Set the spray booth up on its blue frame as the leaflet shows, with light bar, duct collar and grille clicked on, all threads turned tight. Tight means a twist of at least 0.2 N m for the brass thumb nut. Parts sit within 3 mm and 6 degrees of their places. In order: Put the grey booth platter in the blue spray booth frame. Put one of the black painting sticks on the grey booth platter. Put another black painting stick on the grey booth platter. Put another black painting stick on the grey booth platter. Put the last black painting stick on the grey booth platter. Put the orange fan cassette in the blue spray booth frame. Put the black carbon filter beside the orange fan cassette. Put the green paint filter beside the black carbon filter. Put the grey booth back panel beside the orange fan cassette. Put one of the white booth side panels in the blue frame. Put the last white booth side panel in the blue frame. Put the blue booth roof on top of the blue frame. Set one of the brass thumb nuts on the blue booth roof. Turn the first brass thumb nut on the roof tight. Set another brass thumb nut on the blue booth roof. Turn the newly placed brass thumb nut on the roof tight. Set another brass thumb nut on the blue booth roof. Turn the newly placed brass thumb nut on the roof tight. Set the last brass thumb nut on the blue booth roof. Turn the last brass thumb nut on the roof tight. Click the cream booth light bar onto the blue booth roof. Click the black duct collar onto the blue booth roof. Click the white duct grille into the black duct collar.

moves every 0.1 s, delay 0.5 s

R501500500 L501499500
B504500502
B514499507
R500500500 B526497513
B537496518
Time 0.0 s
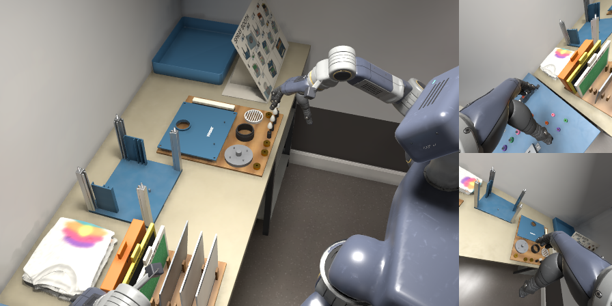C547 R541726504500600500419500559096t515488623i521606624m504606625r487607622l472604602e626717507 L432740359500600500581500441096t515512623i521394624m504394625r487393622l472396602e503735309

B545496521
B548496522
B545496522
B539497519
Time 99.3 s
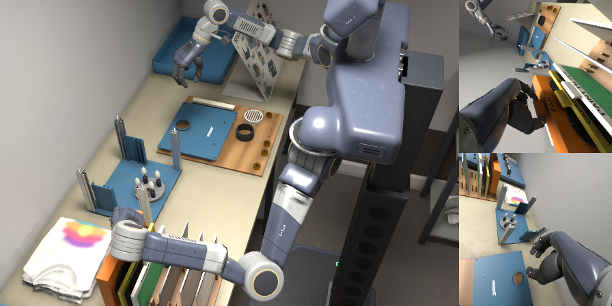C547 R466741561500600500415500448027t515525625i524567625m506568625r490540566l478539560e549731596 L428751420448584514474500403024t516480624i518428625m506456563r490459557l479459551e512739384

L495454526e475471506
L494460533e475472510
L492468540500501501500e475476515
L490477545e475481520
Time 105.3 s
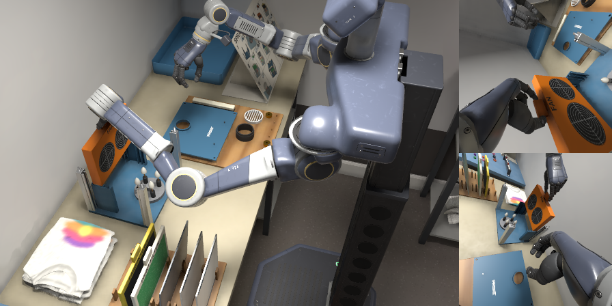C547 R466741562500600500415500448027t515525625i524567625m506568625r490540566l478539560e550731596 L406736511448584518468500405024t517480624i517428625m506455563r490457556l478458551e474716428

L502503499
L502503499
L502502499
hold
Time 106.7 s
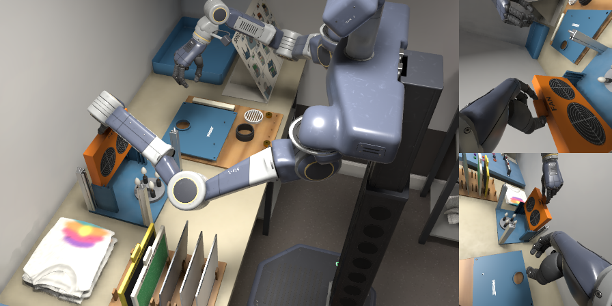C547 R466741562500600500415500448027t515525625i524567625m506568625r490540566l478539560e550731596 L406742511448584518468501405024t517480624i517428625m506455563r490457556l478458551e475719428

L501525499e504510503
L501521499e503508504
L501515499
L501510500
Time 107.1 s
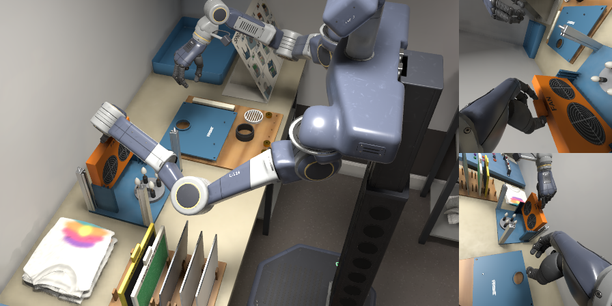C547 R466741562500600500415500448027t515525625i524567625m506568625r490540566l478539560e550731596 L406753511449584518468501405024t517480624i518428625m506455563r490457556l478458551e477724428

L500505500
L500502500
hold
L500500499
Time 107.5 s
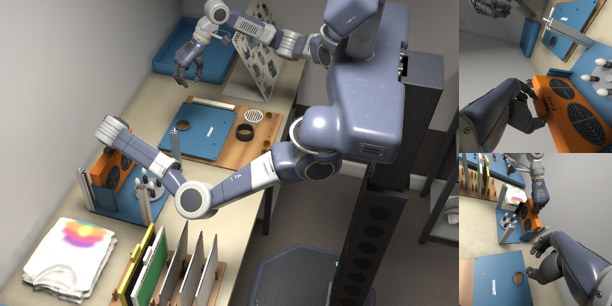C547 R466741562500600500415500448027t515525625i524567625m506568625r490540566l478539560e550731596 L406763510449584518468500405024t518480624i518428625m506455563r490457556l478458551e479729428

hold
hold
hold
L501499499
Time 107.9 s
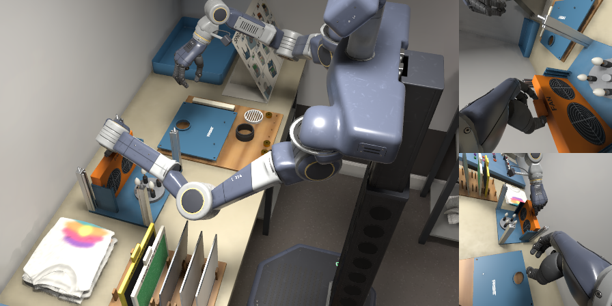C547 R466741562500600500415500448027t515525625i524567625m506568625r490540566l478539560e550731596 L406765511448584518468500405024t518480624i518428625m506455563r490457556l478458551e479729429

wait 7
L501499499t501479495i501521494
Lt500494499i500506499
Lt500501500i500499500
Lt500502500i500498500
Lt500503500i500497500
Lt500505500i500496500m500500501
Lt499507500i499493500m500501505r500501502l500500503
Lt498505500i498495500m500500506r500502506l501502505
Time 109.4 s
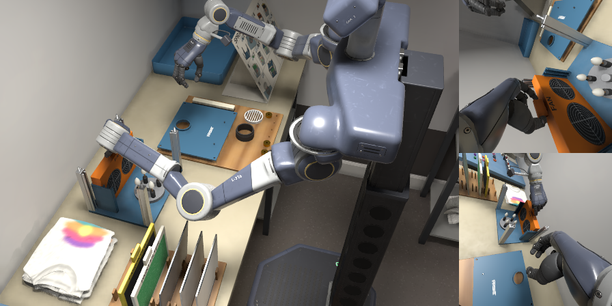C547 R466741562500600500415500448027t515525625i524567625m506568625r490540566l478539560e550731596 L406765510448584518468500405025t518481624i518427625m506455563r490457556l478458551e480730428

Lm500500506r500501504l501503506
Lt498500500m500500506r500501506l500501503
Lm500501505r500501505l500500502
Lr500502503l501501502
